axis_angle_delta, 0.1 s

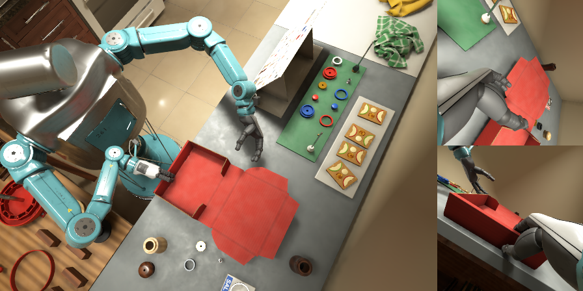R 422 -37 21, 54 22 -81, 83 -2 55, 4, tips 16 39 123, 20 57 125, 4 58 124. L 656 166 131, 18 -98 -7, -62 -16 76, 82, tips 15 2 124, 21 -95 125, 4 -95 125. Base. Camera 794 -93 984, -26 25 -93, 85 52 -10

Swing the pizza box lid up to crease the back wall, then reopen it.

right position: 0.0 -0.1 -0.1; rotation: -0.28 -0.92 -0.28 0.2; gripper: 0.0; thumb: 0.3 2.2 -0.9; index: -0.1 -2.3 -1.1; middle: 0.0 -1.0 -0.5
left position: 0.1 -0.2 -2.6; rotation: -0.63 0.31 0.71 2.8; gripper: 8.1; thumb: 0.0 0.0 0.0; index: 0.0 0.0 0.0; middle: 0.0 0.0 0.0
base: 0.0 0.0 0.0
